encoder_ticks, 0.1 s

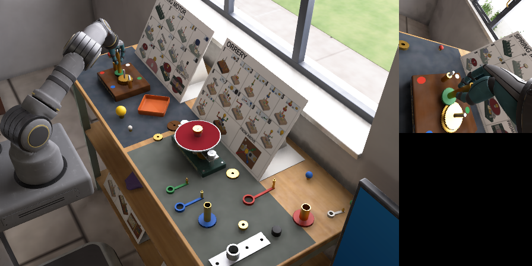R joints -20 59 46 70 -70 38 48, 487 443 100, 0 0 -100, 80 60 0, 9, tips 13 27 104, 20 47 105, 6 49 105. Torso joints 527. Base. Camera -1 -1002 1043, 38 64 -66, 86 -51 0
1818,2717,2567,2841,1250,2480,2593,9,13,27,104,20,47,105,6,49,105,527,0,0,2048

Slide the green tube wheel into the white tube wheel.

1818,2717,2567,2840,1250,2481,2592,0,13,31,103,19,45,104,6,47,104,527,0,0,2048
